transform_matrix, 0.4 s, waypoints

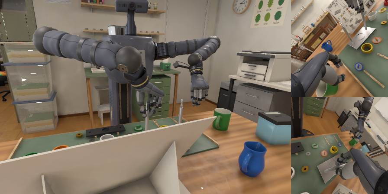R 524 -192 171, 0 -2 -100, -27 96 -1, 5, tips 16 37 124, 24 57 125, 6 58 125, -10 41 57, -22 41 52. L 470 127 142, 0 -1 -100, -86 51 0, 27, tips 15 -26 124, 23 -68 125, 7 -68 125, -10 -40 66, -21 -39 60. Base. Camera 977 -500 411, -79 53 -31, 55 84 2
right matrix: -0.963 -0.269 -0.003 0.524 -0.268 0.963 -0.015 -0.192 0.007 -0.014 -1.000 0.171; gripper: 0.005; thumb: 0.016 0.037 0.124; index: 0.024 0.057 0.125; middle: 0.006 0.058 0.125; ring: -0.010 0.041 0.057; little: -0.022 0.041 0.052
left matrix: -0.512 -0.859 0.001 0.470 -0.859 0.511 -0.006 0.127 0.005 -0.004 -1.000 0.142; gripper: 0.027; thumb: 0.015 -0.026 0.124; index: 0.023 -0.068 0.125; middle: 0.007 -0.068 0.125; ring: -0.010 -0.040 0.066; little: -0.021 -0.039 0.060
base: 0.000 0.000 0.000

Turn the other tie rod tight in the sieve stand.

right matrix: -0.887 0.462 0.000 0.525 0.462 0.887 -0.007 -0.191 -0.003 -0.006 -1.000 0.172; gripper: 0.000; thumb: 0.017 0.048 0.120; index: 0.023 0.051 0.123; middle: 0.006 0.052 0.123; ring: -0.011 0.043 0.056; little: -0.022 0.042 0.051
left matrix: -0.510 -0.860 0.000 0.470 -0.860 0.510 -0.007 0.127 0.006 -0.003 -1.000 0.142; index: 0.024 -0.069 0.125; little: -0.021 -0.039 0.059
